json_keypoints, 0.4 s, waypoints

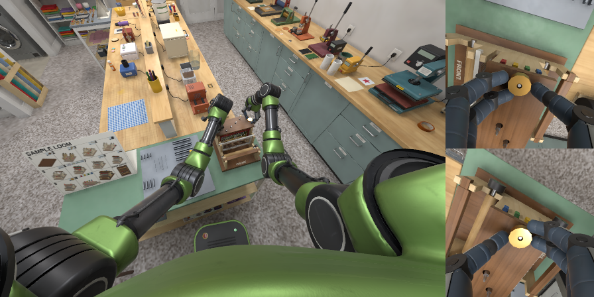R 688 -282 221, -1 -1 -100, -73 -69 2, 24, tips 0 -22 144, 12 18 146, -12 21 146. L 657 -73 222, -2 -1 -100, 94 33 -2, 23, tips 0 22 144, 12 -22 146, -12 -14 145. Base. Camera 103 -13 899, 51 -9 -85, -17 -99 0
{"right": {"points": [689.3, -280.8, 341.1, 703.9, -267.4, 220.7, 672.2, -297.4, 221.4], "thumb": [0.0, -21.7, 144.2], "index": [11.5, 17.6, 145.7], "middle": [-11.5, 20.6, 146.1]}, "left": {"points": [659.2, -72.2, 342.1, 677.5, -65.9, 221.8, 637.3, -80.0, 222.5], "thumb": [0.0, 21.7, 144.0], "index": [11.5, -22.1, 146.5], "middle": [-11.5, -14.1, 145.1]}, "base": [0.0, 0.0, 0.000]}

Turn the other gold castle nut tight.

{"right": {"points": [689.1, -281.3, 342.0, 688.9, -271.4, 221.9, 689.0, -291.8, 222.0], "thumb": [0.0, 7.4, 130.5], "index": [11.5, -5.7, 136.2], "middle": [-11.5, -3.6, 136.5]}, "left": {"points": [659.1, -72.3, 342.7, 663.3, -63.1, 222.7, 655.3, -81.4, 222.7], "thumb": [0.0, -7.1, 131.2], "index": [11.5, 2.0, 137.5], "middle": [-11.5, 6.6, 136.6]}, "base": [0.1, -0.1, 0.000]}
